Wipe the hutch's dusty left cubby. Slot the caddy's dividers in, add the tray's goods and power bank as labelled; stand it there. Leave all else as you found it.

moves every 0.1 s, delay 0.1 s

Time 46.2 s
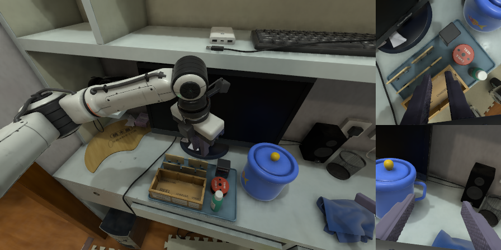C542 R615597293486542590599500515081e596590167 L507597327513598515563503423023e425551313 E514542

L481525515497536507500
L483539513497533507500
L486548510498530507500
L488551509499527506500
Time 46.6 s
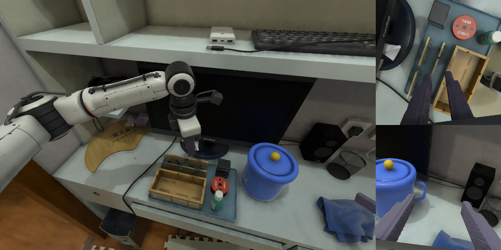C542 R615597293486542590599500515081e596590167 L499610334507600504516503401023e422556311 E514542

L490547507499523505500
L492541506499520504500
L494529505499515502500
L496518503500509501500
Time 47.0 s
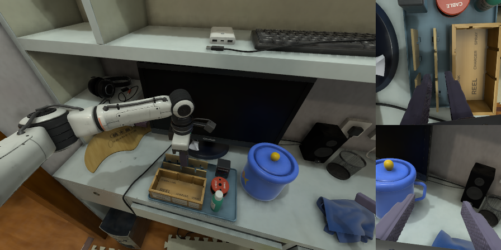C542 R615597293486542590599500515081e596590166 L495630337501600500482500402023e424562310 E514542

L498508502
hold
L500499500500500500500
hold
L500501500
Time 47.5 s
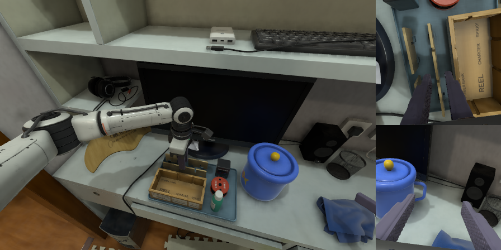C542 R615597293486542590599500515081e596590167 L494633337500600500477500403023e424562310 E514542

L501505501500500501500
L502510501
L502516500
L501520500
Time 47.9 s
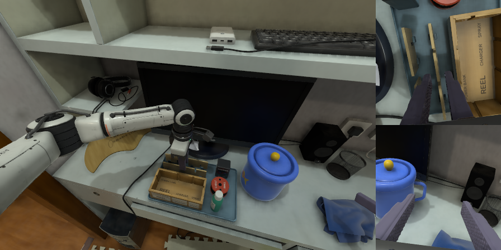C542 R615597293486542590599500515081e596590167 L494636338500600500477500403023e425563310 E514542

L500518500
L500513500
L500507500
L500502500
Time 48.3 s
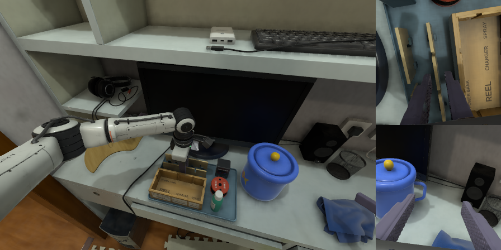C542 R615597293486542590599500515081e596590167 L494643337499600500477500403023e426567308 E514542

L500500500
L500500500500499500476
hold
L500500500500500500500
hold
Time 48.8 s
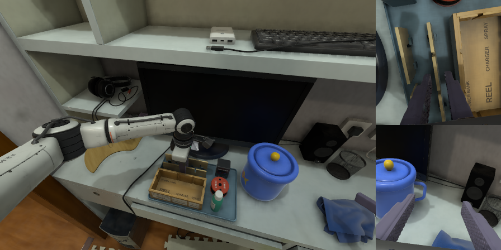C542 R615597293486542590599500515081e596590167 L494644337499600500478500403009e426567308 E514542

hold
hold
L500499500
L500493500
L500485500
